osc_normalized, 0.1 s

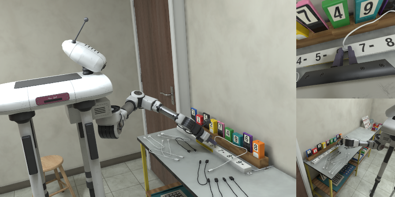R 852 -8 65, 72 1 -69, 0 -100 -1, 16. Base. Camera -58 -1470 822, 32 91 -26, 93 -36 -10

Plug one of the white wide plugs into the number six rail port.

[-0.002, 0.002, -0.011, 0.000, 0.000, 0.000, 0.99, 0.000, 0.000, 0.000]
